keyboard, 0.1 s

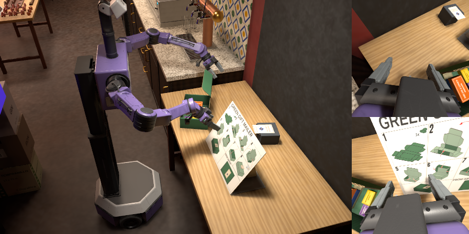R 184 1101 1319, 67 71 20, 28 0 -96, 94. L 264 1099 1850, 59 71 -39, -55 0 -84, 94. Base. Camera 1279, -2 62 78, 100 3 0

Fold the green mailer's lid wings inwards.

R> d6 w6 L> d3 s8
